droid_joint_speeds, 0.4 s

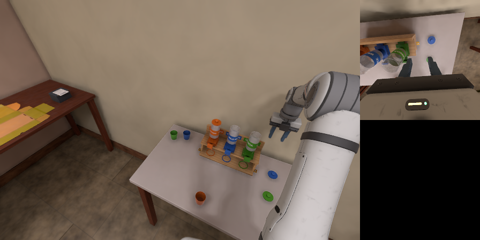R joints 18 37 87 0 57 -2, 629 -186 286, -1 0 -100, -27 -96 0, 42. Torso joints 576. Base. Camera 7 166 856, 75 14 -65, 19 -98 0

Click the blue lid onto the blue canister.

[0.22, 0.29, 0.04, 0.01, -0.33, -0.22, 0.62, 0.000, 0.000, 0.000, 0.000]
